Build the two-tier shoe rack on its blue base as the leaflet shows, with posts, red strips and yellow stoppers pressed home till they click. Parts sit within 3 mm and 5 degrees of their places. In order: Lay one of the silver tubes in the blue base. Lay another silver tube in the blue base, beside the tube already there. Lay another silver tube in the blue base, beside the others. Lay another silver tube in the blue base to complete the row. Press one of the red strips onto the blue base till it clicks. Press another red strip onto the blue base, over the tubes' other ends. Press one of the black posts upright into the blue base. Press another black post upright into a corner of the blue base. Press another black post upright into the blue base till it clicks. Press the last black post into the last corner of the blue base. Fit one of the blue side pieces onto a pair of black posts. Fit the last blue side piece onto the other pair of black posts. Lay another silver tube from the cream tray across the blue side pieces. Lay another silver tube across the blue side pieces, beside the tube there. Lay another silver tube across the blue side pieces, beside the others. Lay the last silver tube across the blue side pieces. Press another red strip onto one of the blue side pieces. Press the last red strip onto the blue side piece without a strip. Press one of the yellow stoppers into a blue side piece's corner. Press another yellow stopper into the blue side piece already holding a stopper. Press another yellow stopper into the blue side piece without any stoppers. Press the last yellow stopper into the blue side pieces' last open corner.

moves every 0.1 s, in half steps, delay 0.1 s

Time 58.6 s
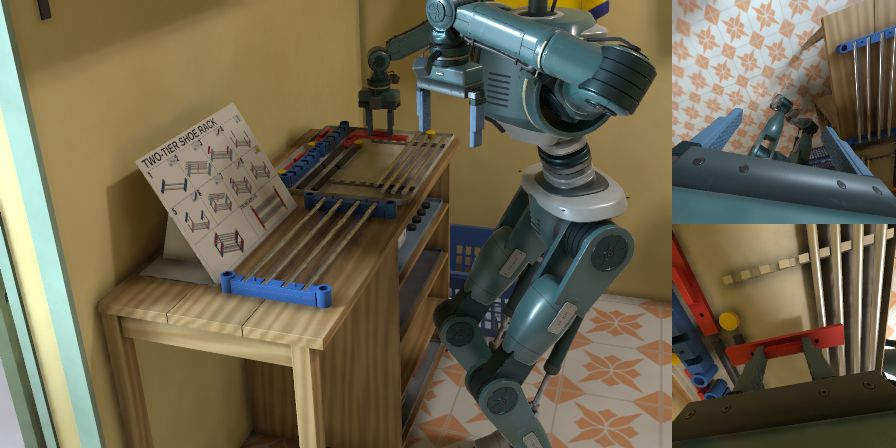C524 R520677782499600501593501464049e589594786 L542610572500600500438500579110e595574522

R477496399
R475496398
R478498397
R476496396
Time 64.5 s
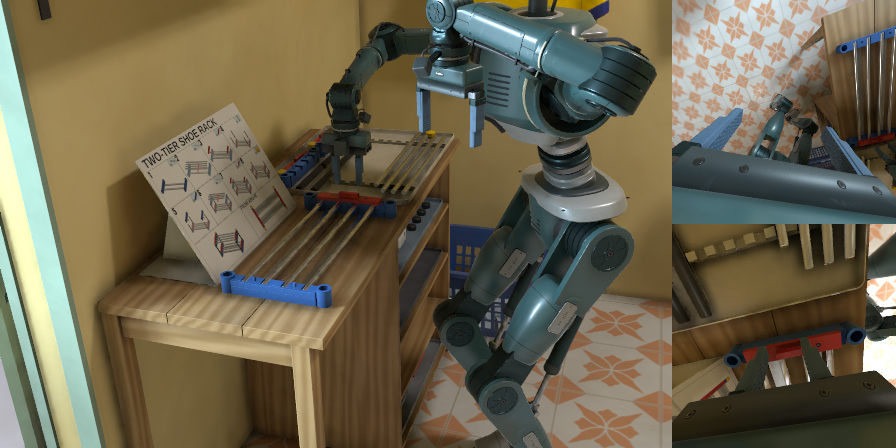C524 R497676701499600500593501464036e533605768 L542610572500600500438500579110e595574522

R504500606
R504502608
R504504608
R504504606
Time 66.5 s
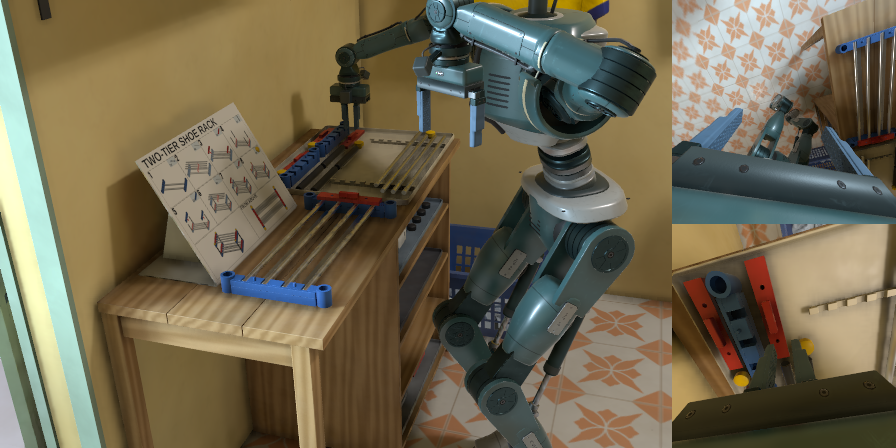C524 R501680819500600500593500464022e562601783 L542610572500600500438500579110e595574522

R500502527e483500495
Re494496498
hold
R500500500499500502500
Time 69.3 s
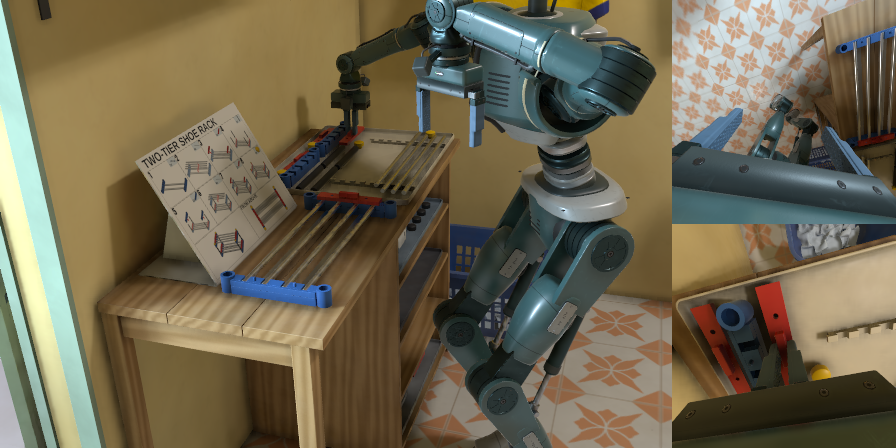C524 R501685824499600500593501464011e559602782 L542610572500600500438500579110e595574522

R500444500
R500460500
R500480500
hold
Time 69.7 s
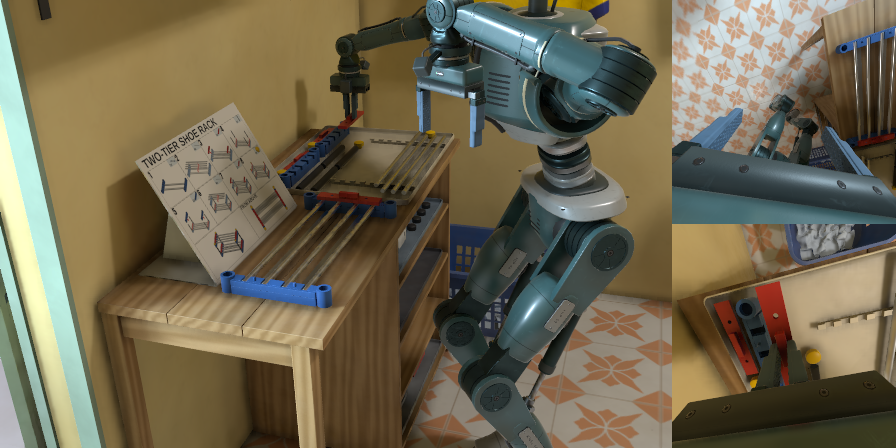C524 R501674824499600500593501464011e562600783 L542610572500600500438500579110e595574522

hold
hold
B501504503
B503511509
B505518515
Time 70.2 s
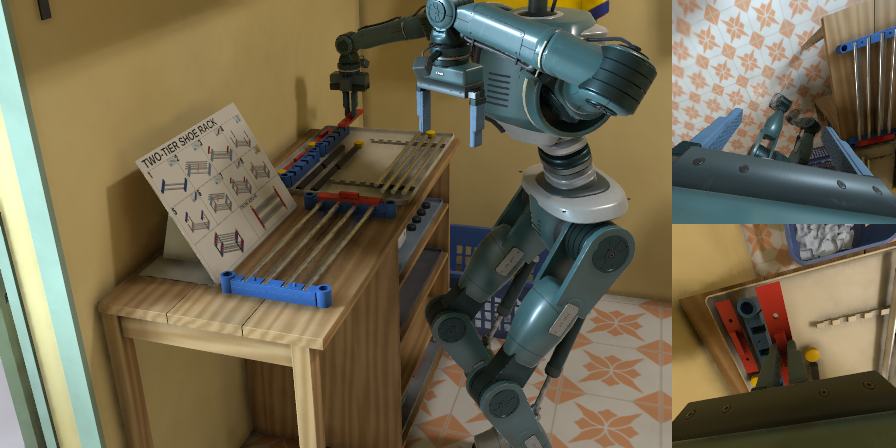C524 R500674822499600500594501465011e561600781 L543610571500600500438500578110e596574520

B507524520
B508529524
B508531526
B508532526
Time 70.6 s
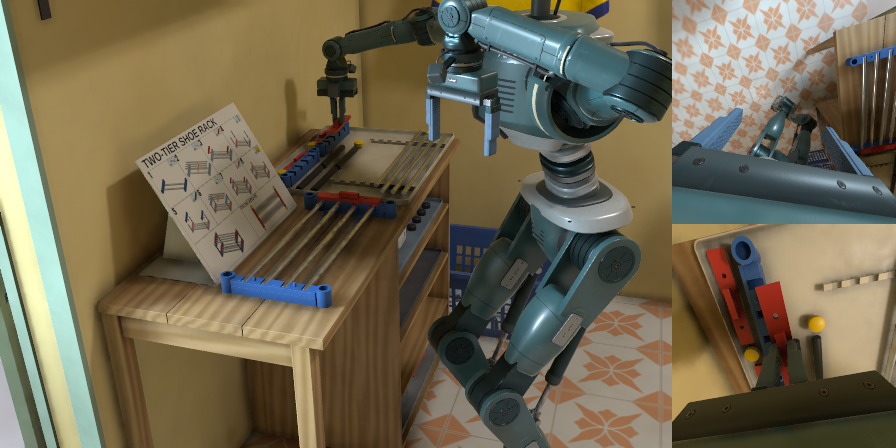C524 R488674803499600500596501471011e551600765 L547610555500600500433500574110e604574507

B508531525
B508528523
B506523520
B504517515
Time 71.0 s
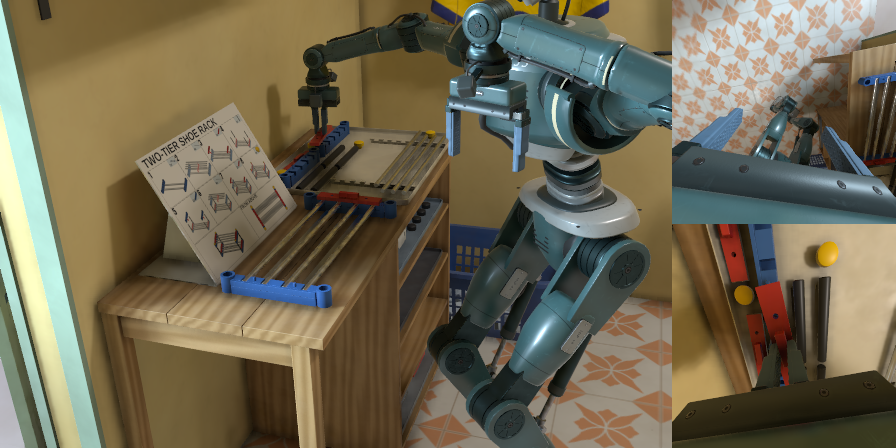C524 R476673780499600500598501478011e542600748 L554610537500600500427500569110e614574494

B503510509
hold
hold
hold
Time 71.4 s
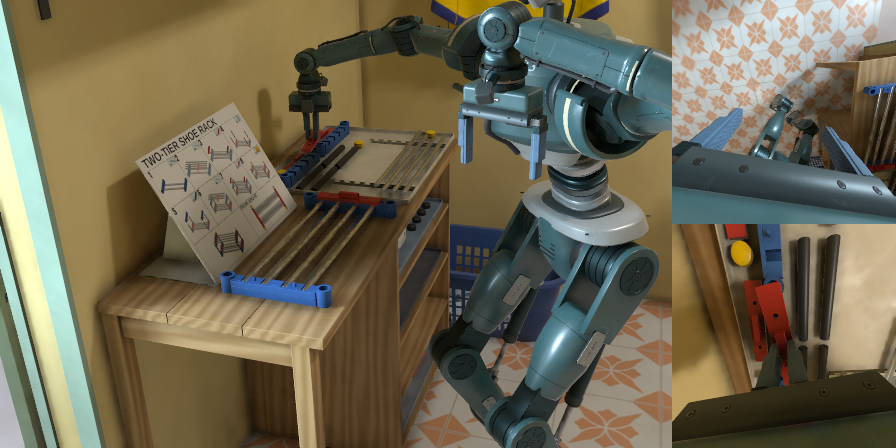C524 R473673774499600500598501481011e540600744 L556610532500600500426500567110e616574492

hold
hold
hold
hold
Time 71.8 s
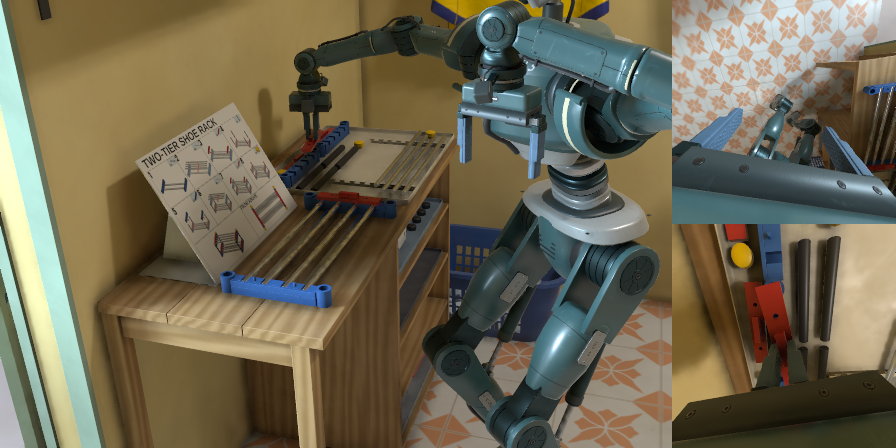C524 R473674774499600500598501480011e540600744 L556610533500600500426500567110e616574492

R503500476500494500500
R505500449500488500500
R507500423500484500500
R509500404500478500500
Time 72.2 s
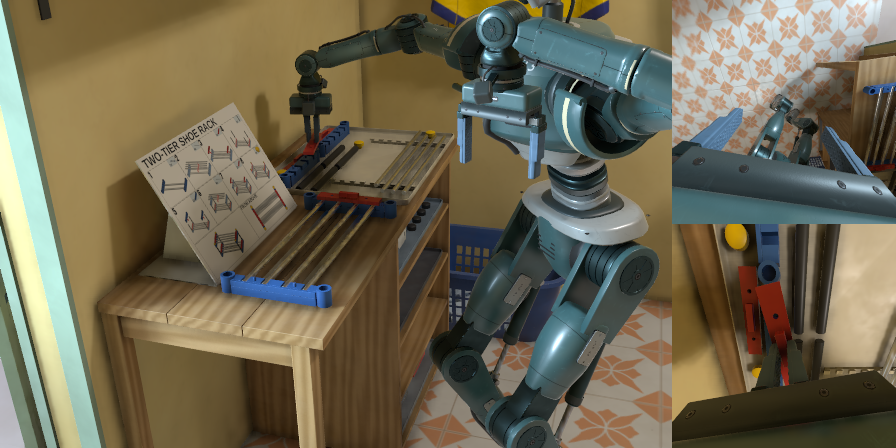C524 R474674764499600500599502488011e545598746 L556610533500600500426500567110e616574492

R509500396500476500500
R508500394498476499500
R509500392498476499500
R506500393498476499500
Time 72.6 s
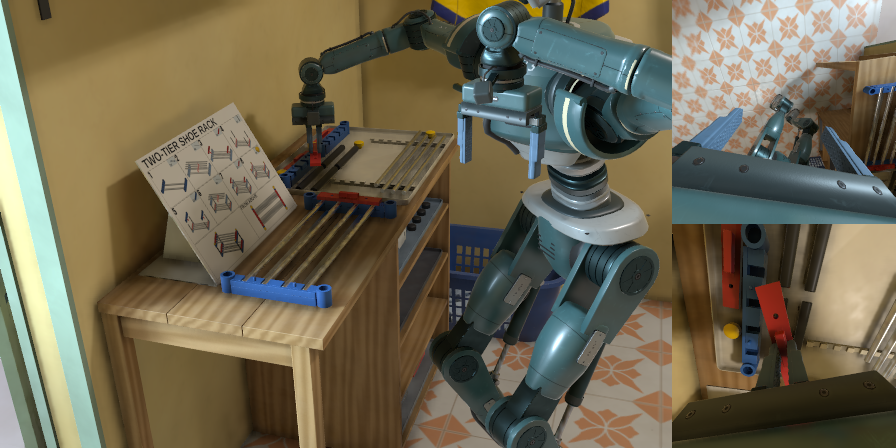C524 R476674737498600500600502509011e548597747 L556610533500600500426500567110e616574492

R504500394498476499500
R502502392501476498500
R502502394501476498500
R502500394498474499500
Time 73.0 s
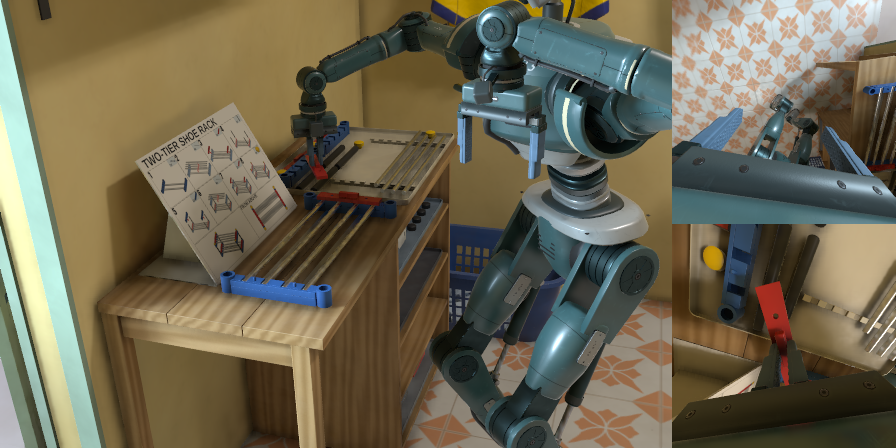C524 R477674713499600500596501528011e543598746 L556610533500600500426500567110e616574492

R500500393498474499500
R498500393500476500500
R496502392500476500500e442510471
R494500393500476500500e439510462
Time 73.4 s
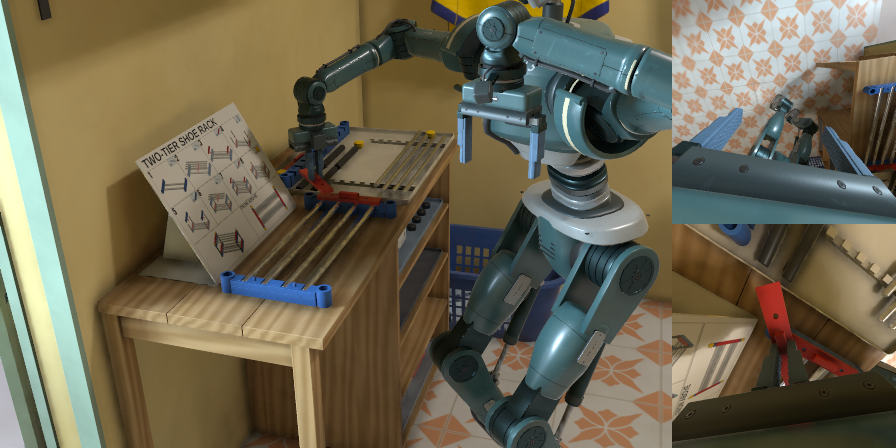C524 R477674692499600500590501543011e532601740 L556610533500600500426500567110e616574492

R491498395500476500500
R493502395498476499500
R491500395498476499500
R489500394500476500500
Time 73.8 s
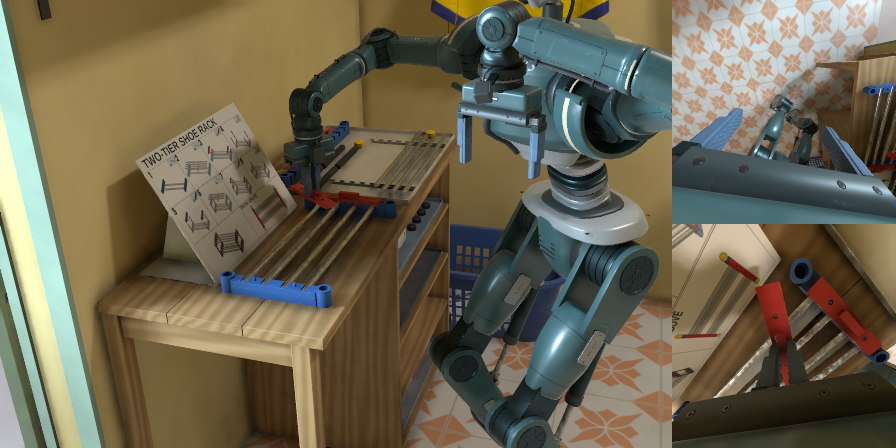C524 R475674669500600499580501559011e518605729 L556610533500600500426500567110e616574492

R487500395499476502500
R485500395499476502500e442508423
R483500394500476500500e445506416
R482500396500476500500e452510412
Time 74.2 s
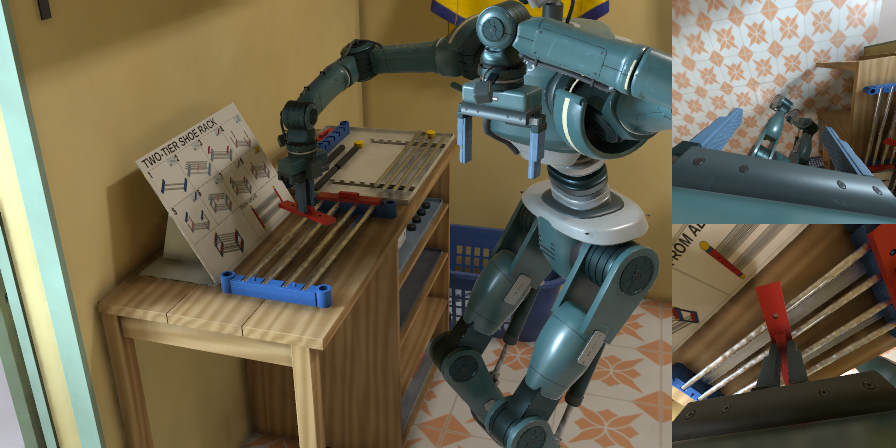C524 R472674645500600500568500573011e505608711 L556610533500600500426500567110e616574492

R482500396498476499500e459508410
R480500395498476499500
R478500395499476502500
R478500397499476502500
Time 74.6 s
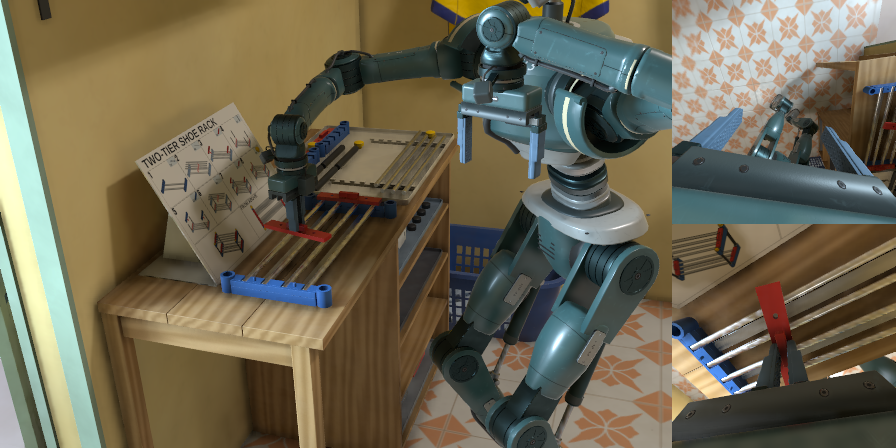C524 R467674622500600499553500585011e497609690 L556610533500600500426500567110e616574492

R477500400499476502500
R477500405499478502500
R482500425499484502500
R486500450500488500500
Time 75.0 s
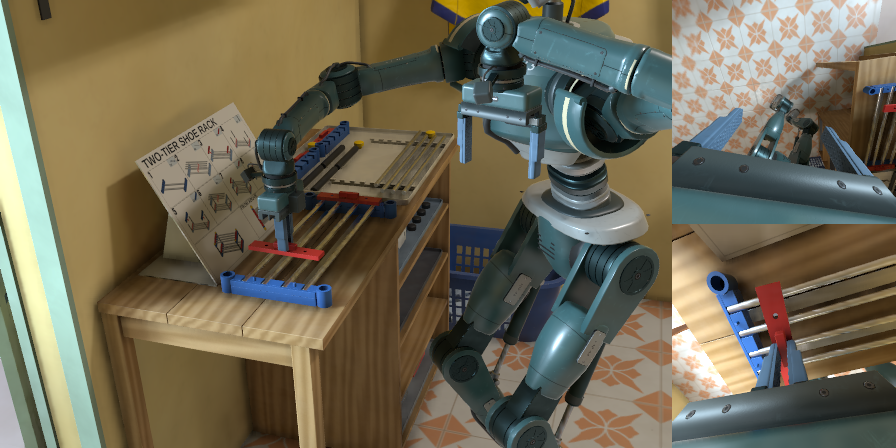C524 R463674601500600500539500592011e496611668 L556610533500600500426500567110e616574492

R493500477
hold
hold
hold
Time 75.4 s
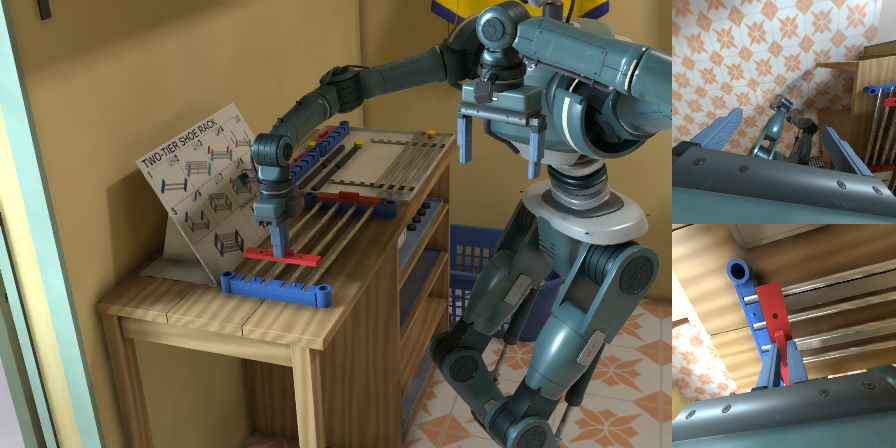C524 R462674598500600500536500593011e496611665 L556610533500600500426500567110e616574492

R500500500
R495500490
R488502471
R483510459
R483520459
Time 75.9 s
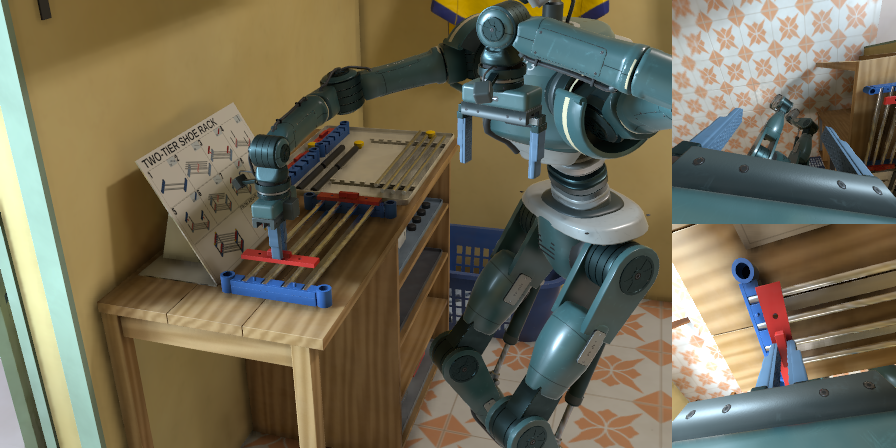C524 R460675593500600500536500593011e498611657 L556610533500600500426500567110e616574492

R488524471499500502500
R495524488
R499524497
R498524499
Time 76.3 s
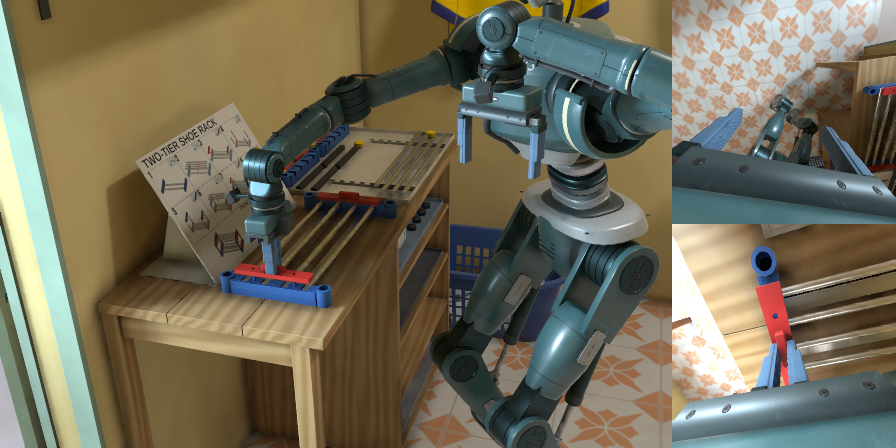C524 R458680589500600500536500593011e500614651 L556610533500600500426500567110e616574492

R500518500
hold
hold
hold
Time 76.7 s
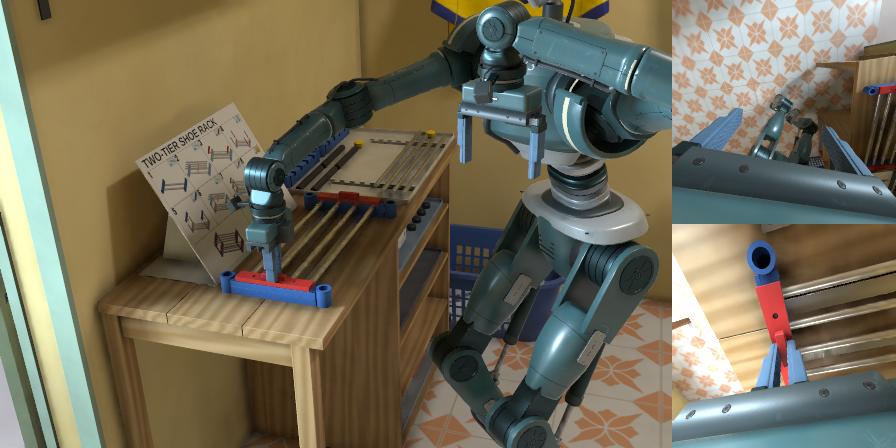C524 R458683589500600500536500593011e500615650 L556610533500600500426500567110e616574492

hold
hold
R500498500
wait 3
R500512500
R500522500
R500532500
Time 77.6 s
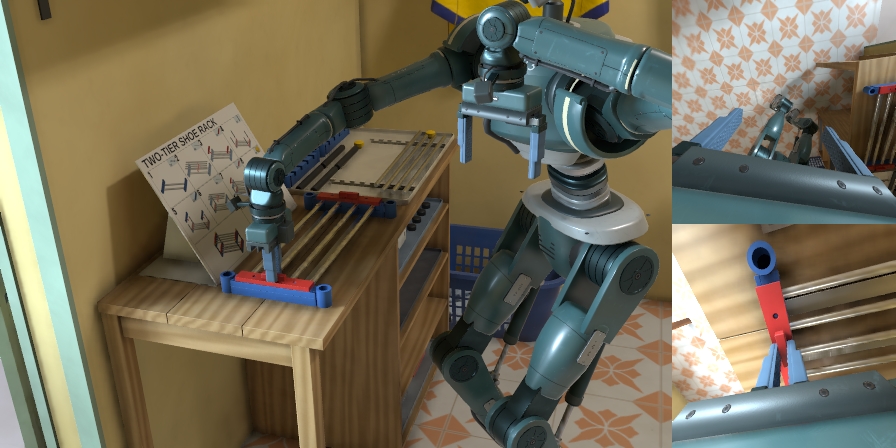C524 R458683589499600499536501593011e500615650 L557610533500600500426500567110e616573492

R499540502
R499542502
Re503510497
hold
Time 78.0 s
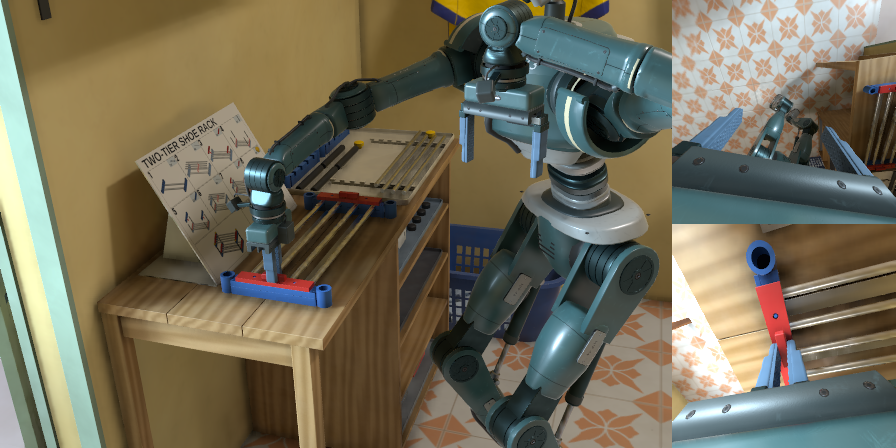C524 R458683589499600499536501593011e501615649 L557610533500600500426500567110e616574492

hold
R500524500
R500510500
R500500500
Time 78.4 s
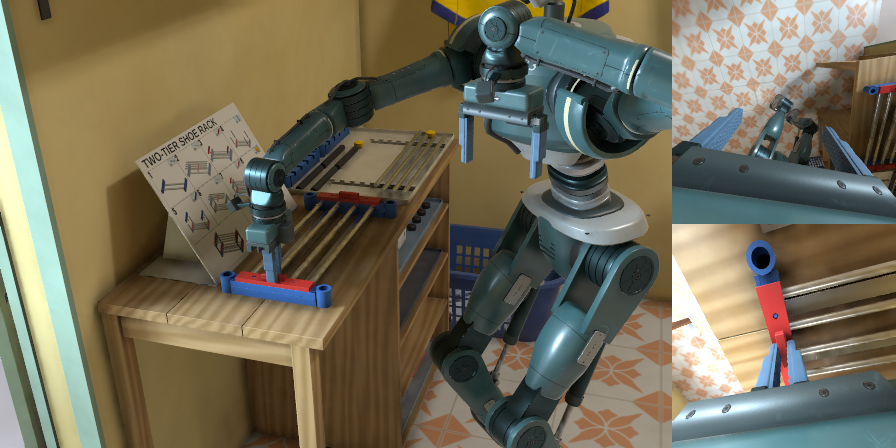C524 R458683589500600500536501593011e500614650 L556610533500600500426500567110e616574492

R500494500
R500492500
hold
hold
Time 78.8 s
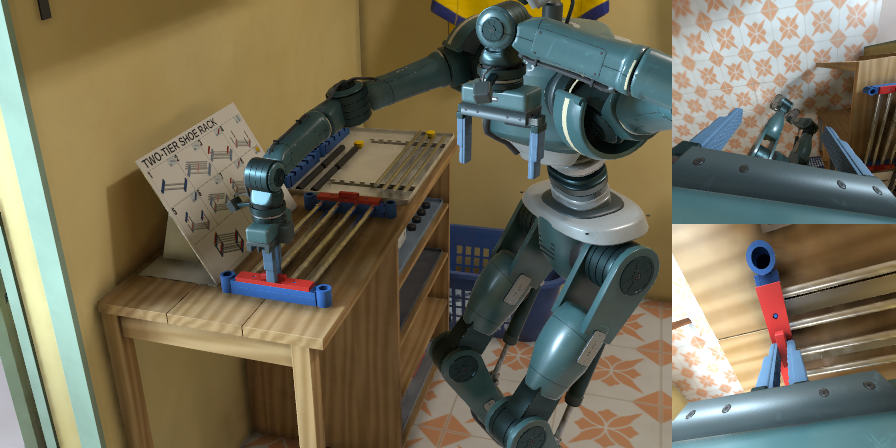C524 R458683589500600499536501593011e500614651 L556610533500600500426500567110e616574492

hold
R500498500
R500504500500500500511
hold
hold
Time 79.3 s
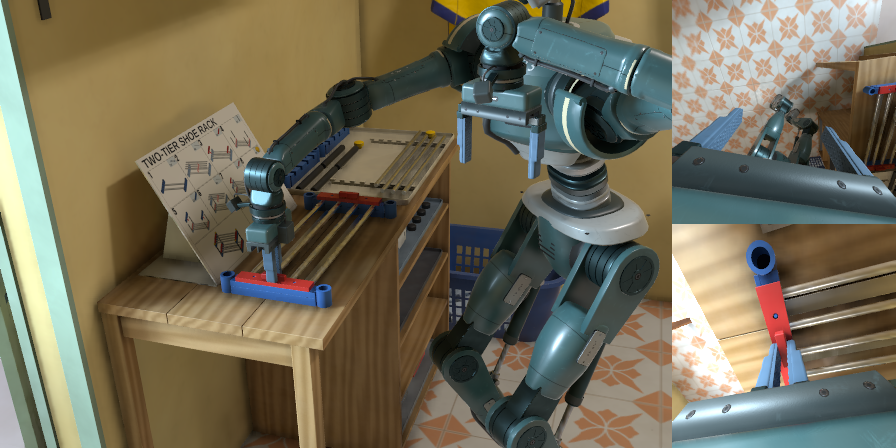C524 R458683589499600499536501593019e500614651 L556610533500600500426500567110e616574492

hold
R500500500
R500482500
R500464506500500500506
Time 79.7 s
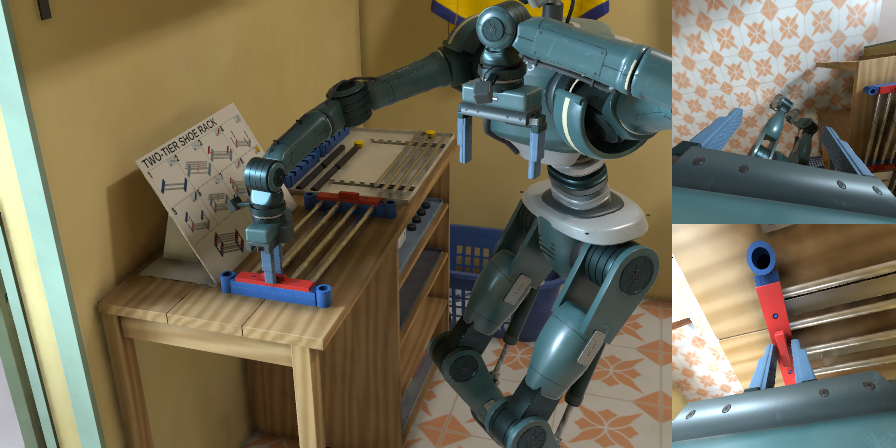C524 R458682589500600499536501593022e500614651 L556610533500600500426500567110e616574492

R503462537
R506470569502502501500
R506480594506512502500
R508486603510524503500e490480598
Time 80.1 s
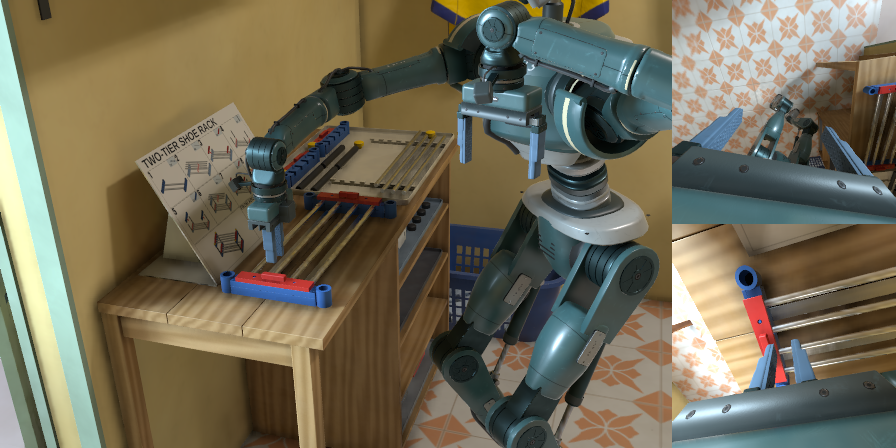C524 R459675603498600501540500592022e496611667 L556610533500600500426500567110e616574492

R507490605510530503500
R506490607511532504500
R507492611511534504500
R508494609511532504500
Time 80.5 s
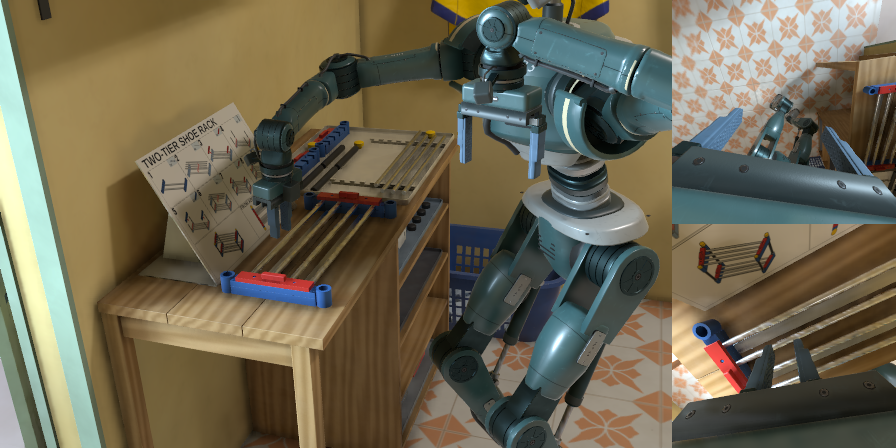C524 R461672627496599509561495579028e496607688 L556610533500600500426500567110e616574492

R508494607511532504500
R507494605513532504500
R508494607513532504500e523482566
R508494607511532504500
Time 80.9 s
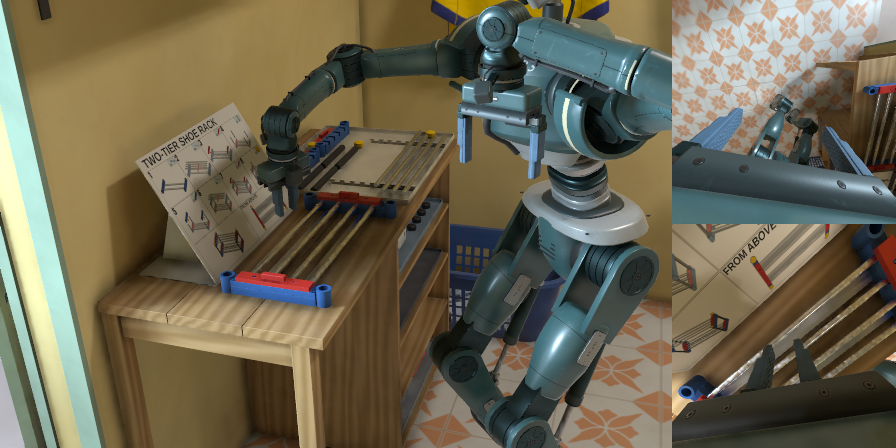C524 R462671651496598519579491561028e501605704 L556610533500600500426500567110e616574492

R508494607511532504500
R508494607511532504500
R508492607511532504500
R508492607511532505500
